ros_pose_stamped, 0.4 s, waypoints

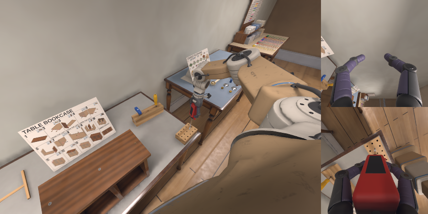R 370 -580 225, 1 -2 -100, -90 43 -1, 34, tips 0 -24 145, 0 27 146. L 511 131 723, 97 -24 -1, 1 1 100, 47, tips 0 32 146, 0 -31 146. Base. Head -40 44. Camera 79 -56 822, 55 -46 -70, -64 -77 0
right_pose: {position: {x: 0.3697, y: -0.5800, z: 0.2249}, orientation: {x: 0.532, y: -0.847, z: 0.008, w: 0.002}}
right_gripper: {position: 0.0344}
right_thumb: {thumb_x: 0.0000, thumb_y: -0.0239, thumb_z: 0.1450}
right_index: {index_x: 0.0000, index_y: 0.0270, index_z: 0.1457}
left_pose: {position: {x: 0.5113, y: 0.1307, z: 0.7226}, orientation: {x: 0.556, y: 0.443, z: 0.429, w: 0.557}}
left_gripper: {position: 0.0466}
left_thumb: {thumb_x: 0.0000, thumb_y: 0.0320, thumb_z: 0.1462}
left_index: {index_x: 0.0000, index_y: -0.0312, index_z: 0.1465}
base: {forward: 0.0000, left: 0.0000, turn_left: 0.000}
head: {pan: -0.699, tilt: 0.768}

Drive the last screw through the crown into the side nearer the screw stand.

right_pose: {position: {x: 0.3692, y: -0.5801, z: 0.2498}, orientation: {x: 0.532, y: -0.847, z: 0.006, w: 0.002}}
right_gripper: {position: 0.0198}
right_thumb: {thumb_x: 0.0000, thumb_y: 0.0154, thumb_z: 0.1226}
right_index: {index_x: 0.0000, index_y: -0.0285, index_z: 0.1085}
left_pose: {position: {x: 0.5111, y: 0.1306, z: 0.7226}, orientation: {x: 0.555, y: 0.444, z: 0.429, w: 0.557}}
left_gripper: {position: 0.0464}
left_thumb: {thumb_x: 0.0000, thumb_y: 0.0324, thumb_z: 0.1463}
left_index: {index_x: 0.0000, index_y: -0.0314, index_z: 0.1465}
head: {pan: -0.697, tilt: 0.768}
